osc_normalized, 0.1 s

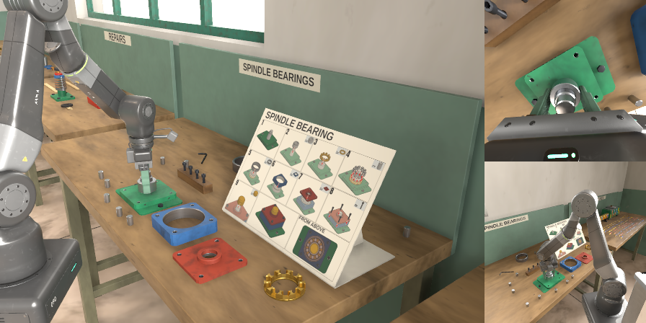R 308 319 39, 1 1 -100, 19 -98 -1, 53. Base. Camera 587 -873 576, 0 93 -37, 100 -1 -2

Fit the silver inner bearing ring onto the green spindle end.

[0.001, 0.001, 0.005, 0.000, 0.000, 0.000, -0.24, 0.000, 0.000, 0.000]
